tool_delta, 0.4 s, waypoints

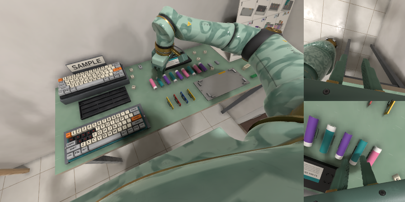R 45 382 370, 0 100 0, -47 -1 -88, 23. L -504 319 -44, 0 100 0, -41 0 91, 30. Base. Head -24 60. Camera 440, 0 87 50, 100 0 0

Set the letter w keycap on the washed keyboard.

R545356500500500543500 L500500500500500500500 E500500
